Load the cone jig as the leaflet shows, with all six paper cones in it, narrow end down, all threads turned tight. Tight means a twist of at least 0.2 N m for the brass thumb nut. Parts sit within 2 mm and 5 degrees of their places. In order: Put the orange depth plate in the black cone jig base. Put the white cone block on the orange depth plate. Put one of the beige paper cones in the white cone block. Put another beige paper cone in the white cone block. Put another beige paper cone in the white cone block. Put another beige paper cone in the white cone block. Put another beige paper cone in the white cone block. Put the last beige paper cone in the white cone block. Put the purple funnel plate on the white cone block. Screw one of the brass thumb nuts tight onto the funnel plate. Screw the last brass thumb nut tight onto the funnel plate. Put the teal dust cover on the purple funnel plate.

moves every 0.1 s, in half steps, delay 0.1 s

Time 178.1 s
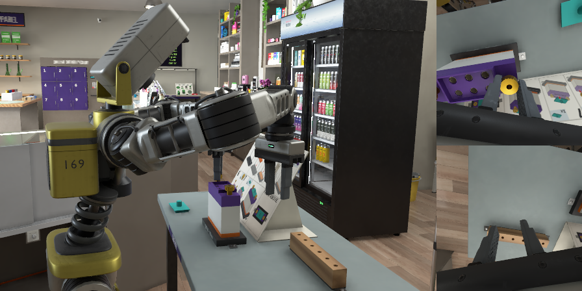C509 R531566483500600500440500580037e502516417 L497580579500600500525500597026e452532635

L498498500500610500500
L498498500500610500500e500500500
L498498500500610500500
L498498500500610500500
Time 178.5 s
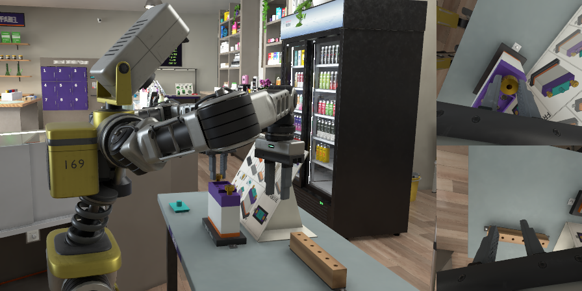C509 R531566483500600500440500580037e502516417 L497580579500600500588500547026e452534635

L500498500500610500500
L500498500500610500500
L500498500500610500500e500498500
L500498500500612500500
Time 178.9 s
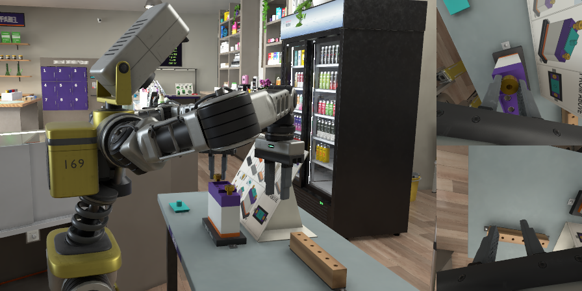C509 R531566483500600500440500580037e502516417 L497580579500600500594500467026e452535635

L500498500500612500500
L500498500500610500500
L500498500500610500500
L500498500500610500500e500502500
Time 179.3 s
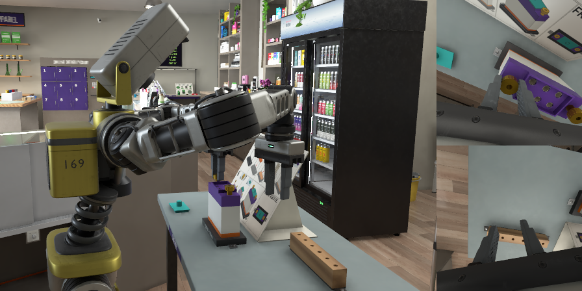C509 R531566483500600500440500580037e502516417 L497580579500600500540500408026e452536635

L500498500500610500500
L500498500500610500500
L500498500500604500500
L500498500500566500500
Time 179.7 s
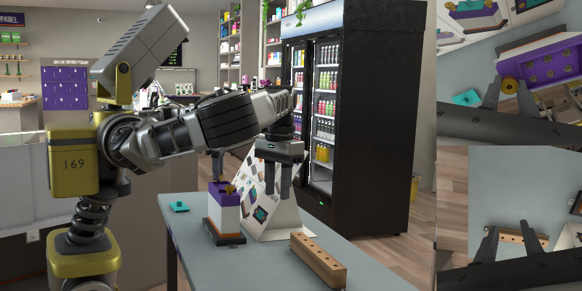C509 R531566483500600500440500580037e502516417 L497580579500600500460500408026e452537635

Le502494500
hold
hold
L500498500500456500511
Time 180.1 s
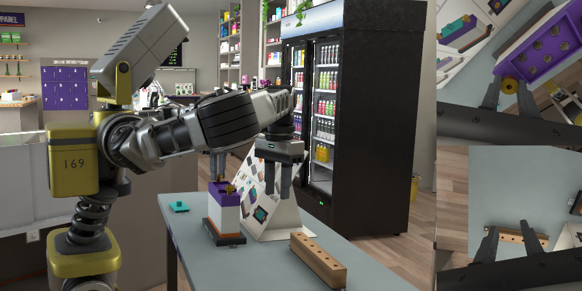C509 R531566483500600500440500580037e502516417 L497580580500600500435500424026e452537635

L500498500500412500500
L500500500500396500500
L500500500500396500500e498494500
L498500500500396500500
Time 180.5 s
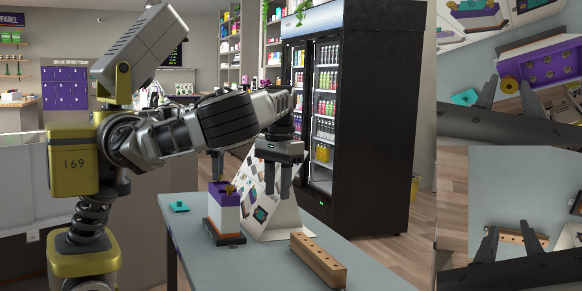C509 R531566483500600500440500580037e502516417 L497580579500600500481500402037e452537635

L498500500500394500500
L500500500500394500500e498492502
L502500500500394500500
L500500500500396500500
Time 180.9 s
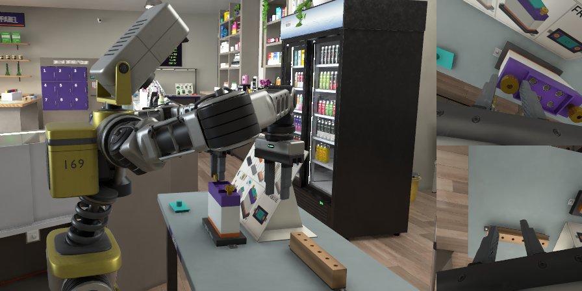C509 R531566483500600500440500580037e502516417 L497580579500600500556500417037e452535635

L500502500500396502500
L500500500500394500500e500490498
L500500500500394500500
L500498500500396500500
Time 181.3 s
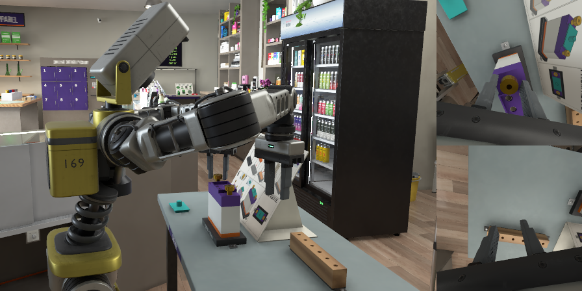C509 R531566483500600500440500580037e502517417 L497580579500600500598500481037e452534635

L500498500500396500500
L500502500500394500500
L500502500500394500500
L500500500500396500500e498490502
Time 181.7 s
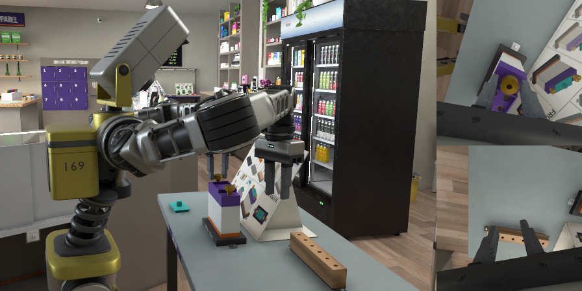C509 R531566483500600500440500580037e502517417 L497580579500600500583500556037e452534635

L500500500500396500500
L500500500500394500500
L500502500500394500500
L500500500500396500500
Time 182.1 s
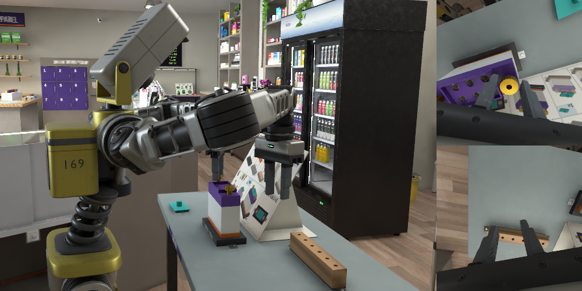C509 R531566483500600500440500580037e502516417 L497580579500600500519500598037e452532635

L500500500500396500500e498488500
L500500500500394500500
L500498500500402500500
L500500500498438500500
